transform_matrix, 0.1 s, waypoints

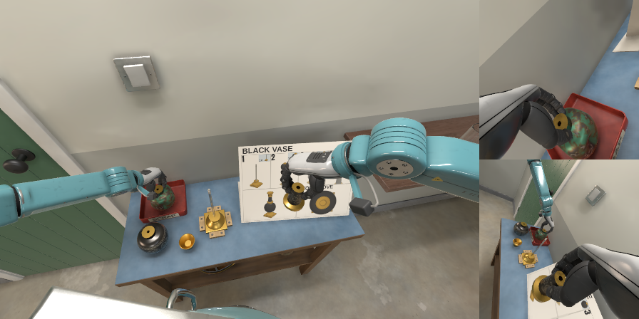R 385 -81 1084, 0 0 -100, 50 86 0, 21, tips 16 28 124, 24 64 125, 5 63 125. L 474 370 844, 0 0 -100, -100 1 0, 30, tips 14 -24 124, 24 -67 125, 6 -72 125. Base. Camera 108 12 1494, 65 10 -76, 15 -99 0
right matrix: -0.865 0.502 -0.003 0.385 0.502 0.865 0.001 -0.081 0.003 -0.001 -1.000 1.084; gripper: 0.021; thumb: 0.016 0.028 0.124; index: 0.024 0.064 0.125; middle: 0.005 0.063 0.125
left matrix: -0.010 -1.000 -0.004 0.474 -1.000 0.010 -0.003 0.370 0.003 0.004 -1.000 0.844; gripper: 0.030; thumb: 0.014 -0.024 0.124; index: 0.024 -0.067 0.125; middle: 0.006 -0.072 0.125
base: 0.000 0.000 0.000

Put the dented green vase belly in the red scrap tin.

right matrix: -0.865 0.502 0.003 0.385 0.502 0.865 0.001 -0.081 -0.002 0.002 -1.000 1.085; gripper: 0.006; thumb: 0.019 0.061 0.110; index: 0.021 0.045 0.118; middle: 0.005 0.049 0.118
left matrix: -0.009 -1.000 0.003 0.473 -1.000 0.009 -0.001 0.371 0.001 -0.003 -1.000 0.844; gripper: 0.031; thumb: 0.014 -0.023 0.124; middle: 0.007 -0.072 0.125
